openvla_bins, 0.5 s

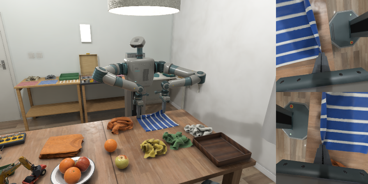R 2 214 1503, -1 93 36, 30 35 -89, 2. L 241 182 1601, -2 93 36, -29 -35 89, 2. Base. Camera 712, 0 -95 -32

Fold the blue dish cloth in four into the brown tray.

119 122 149 157 125 137 1 120 122 149 157 125 137 0 128 128 128
